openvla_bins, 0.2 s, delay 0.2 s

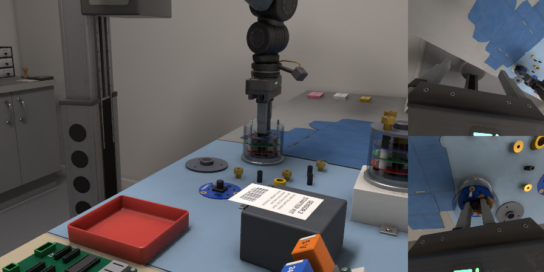R 144 -22 961, 0 97 26, -43 24 -87, 22. L 356 -457 1254, -1 97 26, -18 25 -95, 110. Base. Camera 1130, 1 -97 -26

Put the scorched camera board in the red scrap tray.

128 128 128 128 128 128 16 128 128 128 128 128 128 255 128 128 128
